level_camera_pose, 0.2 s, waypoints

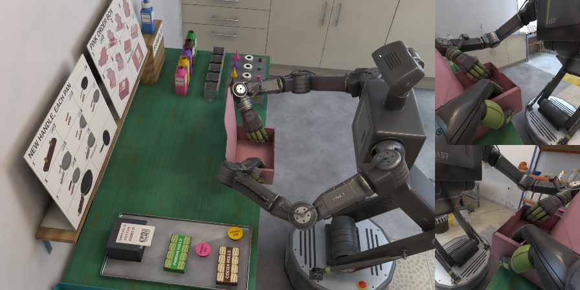R 221 1330 1335, 48 87 -9, 10 -16 -98, 11, tips 16 32 125, 21 57 126, 4 58 125, -13 52 122, -28 54 109. L 200 1324 1108, 52 85 1, -30 20 -93, 4, tips 15 -39 122, 22 -60 127, 4 -56 124, -11 -51 116, -24 -47 104. Base. Camera 2160, 1 72 69, 100 -2 0
R555832584548587491510484402011t500500500i500500500m500500500r500500500l500500500 L550831527552585501470520407004t500500500i500500500m500500500r500500500l500500500 B500500500

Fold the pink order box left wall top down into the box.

R556835584552584489508483402007t500504499l501500500 L551835527553585501471519406000t501482492i499507498m501506497r500506497l504507495
